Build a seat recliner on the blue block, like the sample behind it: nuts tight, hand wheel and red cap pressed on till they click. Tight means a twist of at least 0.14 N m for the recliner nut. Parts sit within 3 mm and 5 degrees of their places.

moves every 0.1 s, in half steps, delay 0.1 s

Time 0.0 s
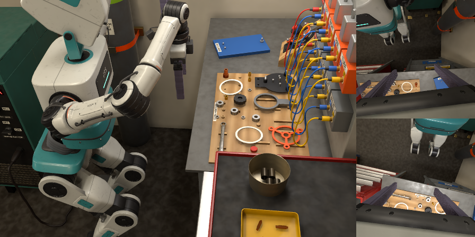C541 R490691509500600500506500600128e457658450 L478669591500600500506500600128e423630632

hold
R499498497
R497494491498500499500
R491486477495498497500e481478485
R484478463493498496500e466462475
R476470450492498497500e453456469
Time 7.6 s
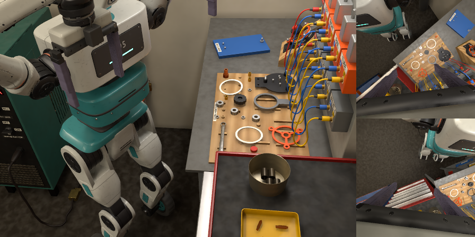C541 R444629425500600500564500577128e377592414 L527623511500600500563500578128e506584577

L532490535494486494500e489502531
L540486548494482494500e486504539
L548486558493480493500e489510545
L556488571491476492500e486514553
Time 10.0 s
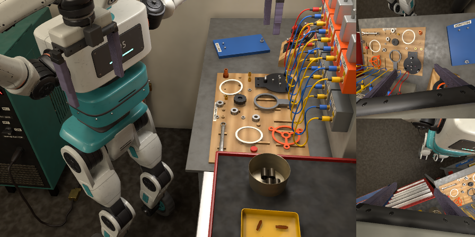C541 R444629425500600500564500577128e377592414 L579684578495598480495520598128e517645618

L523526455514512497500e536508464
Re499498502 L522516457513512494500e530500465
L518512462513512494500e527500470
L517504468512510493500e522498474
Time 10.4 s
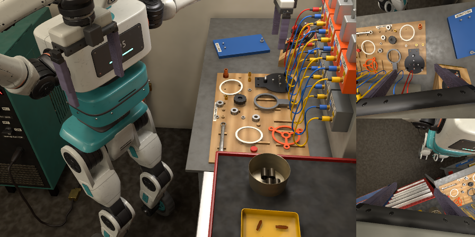C541 R444629425500600500564500577128e376592415 L584690568495599490505510599128e525648609

Re498500499 L515500474509508494500e516494477
L513498480506506494500e511494481
L510498485505506496500e507496486
L507498490504504498500e504498491
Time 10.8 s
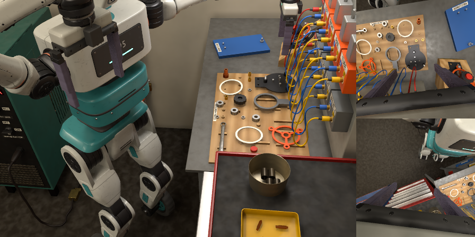C541 R444629425500600500564500577128e376591415 L587691562499600498512502599128e529647604

Le503500495
hold
hold
hold
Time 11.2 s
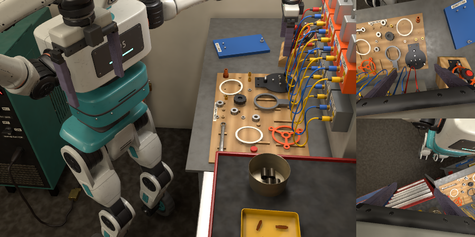C541 R444629425500600500564500577128e376592415 L588690561500600500514500599128e530647602

L498528499500500500460
L498558499500500500460
L500582500500500500460
L502594501
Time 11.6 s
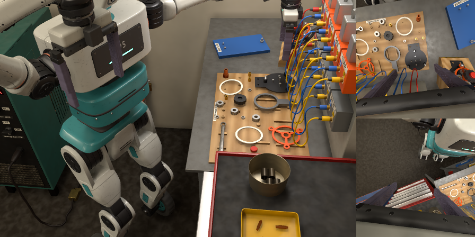C541 R444629425500600500564500577128e376592415 L588697561500600500514500599128e529648604

L500596500500500500460
L499588502500500500473
L499566502
L500542500
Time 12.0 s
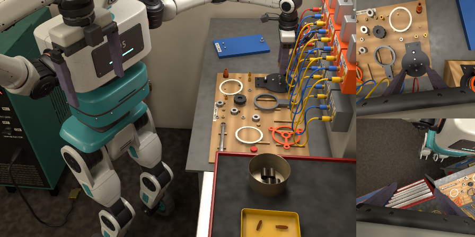C541 R444629425500600500564500577128e376592415 L588717561500600500514500599069e528652606

L500520500
L500506500
hold
hold
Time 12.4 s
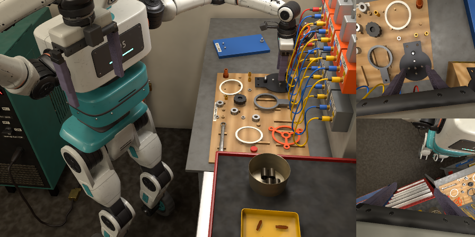C541 R444629425500600500564500577128e376592415 L588723561500600500514500599069e528653606

hold
L501512498
L501524498
L500530500501500498500
L501528503
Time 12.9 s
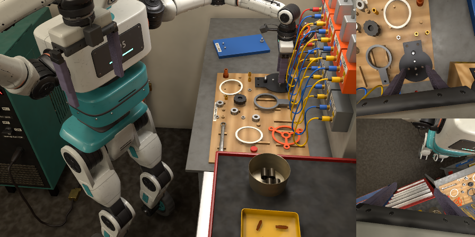C541 R444629425500600500564500577128e376592415 L588726561500600500514500599069e528653605

L499526502
L500524500e500498500
L500514500
hold
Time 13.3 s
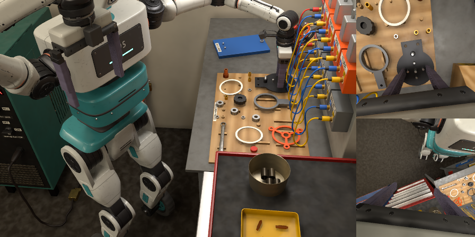C541 R444629425500600500564500577128e376592415 L588732561501600500514499599069e528654605

hold
L500500500500500500479
hold
hold
hold
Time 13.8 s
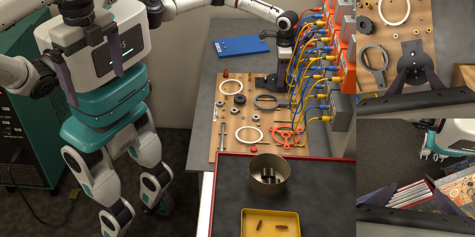C541 R444629425500600500564500577128e376592415 L588732561501600500514500599059e528654605

hold
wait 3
L497476508500498500500
L493452522500496500500
L484444549498494499500
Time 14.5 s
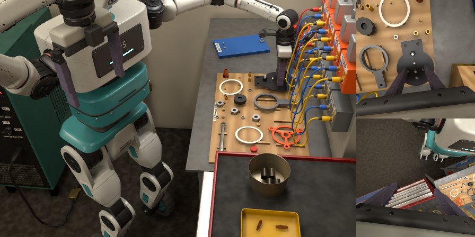C541 R445629425500600500564500577128e376592415 L587728563501600501512499599059e527652607

L473452576499492502500
L470472593499492502500
L467488596500492500500
L466494598502492501500
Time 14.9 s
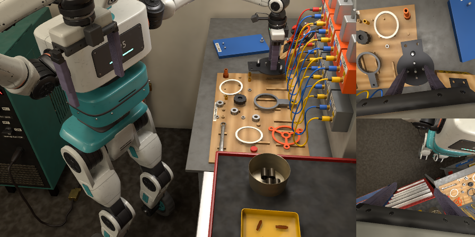C541 R445629425500600500564500577128e376592415 L582722580501600500507500600059e518648617

L466494598502492501500
L466496598500492500500
L465496599502492501500e443486534
L465496599501492503500e448488528
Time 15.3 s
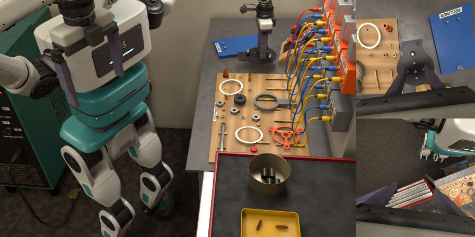C541 R445629425500600500564500577128e376592415 L574722601501600500501500600059e505642626

L466498598501492503500e451486523
L466500598502492501500
L469500597500492500500
L468506594502492501500
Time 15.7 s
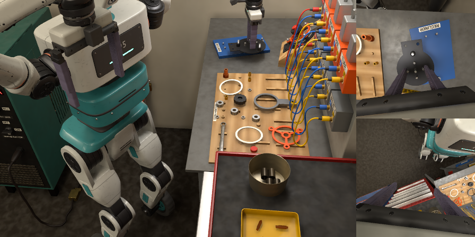C541 R445629425500600500564500577128e376592415 L566722623500600500495500600059e494640632

L470512585502492501500
L478516562502492501500
L488518536502492501500
L496510514
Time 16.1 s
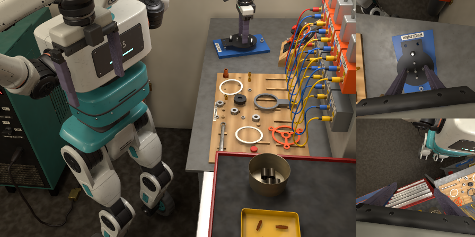C541 R444629425500600500564500577128e376592415 L560727640500600500488500599059e488639634

hold
hold
L498494499500500500500
hold
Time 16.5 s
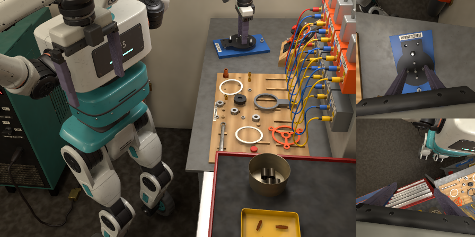C541 R445629425500600500564500577128e376592415 L560728640500600500488499599059e488639634

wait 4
L498496499
hold
hold
hold
L497496501
L497498501
L498502499
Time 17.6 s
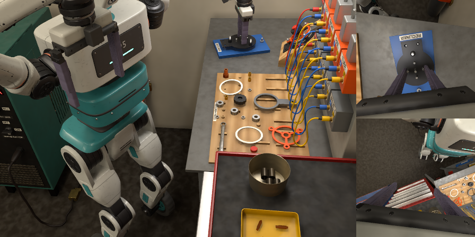C541 R445629425500600500564500577128e376592415 L560728641500600500488500599059e488639634

L499504497
L499504497
L500504500
L500504500
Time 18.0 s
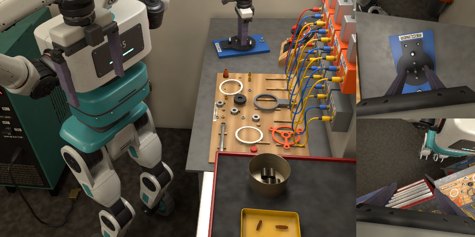C541 R445629425500600500564500577128e376592415 L560730640500600500488500599059e488639634

L498506499
L498506499
L500504500
hold
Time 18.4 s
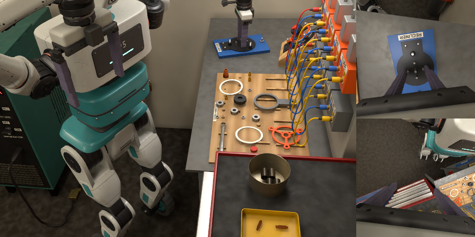C541 R445629425500600500564500577128e376592415 L560732640500600500488500599059e489639633

hold
hold
L500496500
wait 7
L498498499500500500510
L498498499500500500508
hold
hold
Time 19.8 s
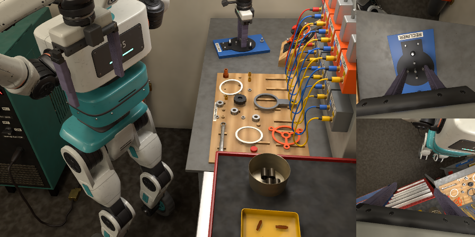C541 R444629425500600500564500577128e376592415 L560732640500600500488500599059e489639633

L500500500
hold
hold
hold
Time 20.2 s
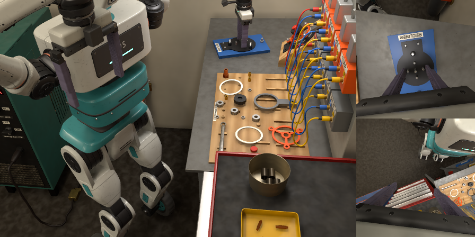C541 R444629425500600500564500577128e376592415 L560732640500600500488500599067e489639633

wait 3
L502500501
hold
hold
L499496497
L499478494499500497500
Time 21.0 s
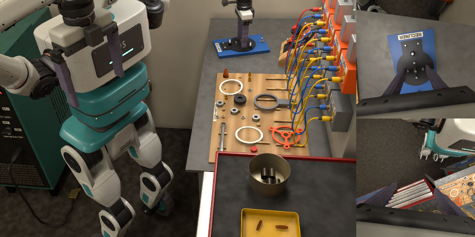C541 R444629425500600500564500577128e376592415 L560732640500600500488500599067e489640633

L494458487499502497538
L486454457502502497500
L478464425502502497500
L473478407501504498500
